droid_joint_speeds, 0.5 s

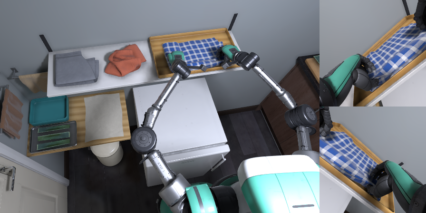R joints 83 29 -63 75 48 -67 35, 677 -122 468, 28 3 -96, 95 13 28, 28, tips 15 26 124, 21 69 125, 4 68 125, -12 68 122, -27 70 110. L joints 99 31 -87 73 62 -56 42, 680 109 466, 27 -4 -96, -95 14 -27, 28, tips 15 -25 124, 21 -69 125, 4 -68 125, -13 -69 122, -28 -69 109. Torso joints 451. Base. Camera -1 372 1360, 45 -13 -88, -19 -98 4

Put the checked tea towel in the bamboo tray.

[0.07, -0.06, 0.03, -0.12, 0.07, -0.03, -0.10, 0.71, 0.000, 0.000, 0.000, 0.000, 0.000, 0.000, 0.000, 0.000, 0.000, 0.000, 0.000, 0.000, 0.000, 0.000, 0.000, 0.03, -0.03, 0.04, -0.08, 0.07, -0.03, -0.08, 0.70, 0.000, 0.000, 0.000, 0.000, 0.000, 0.000, 0.000, 0.000, 0.000, 0.000, 0.000, 0.000, 0.000, 0.000, 0.000, 0.000, 0.000, 0.000, 0.000]
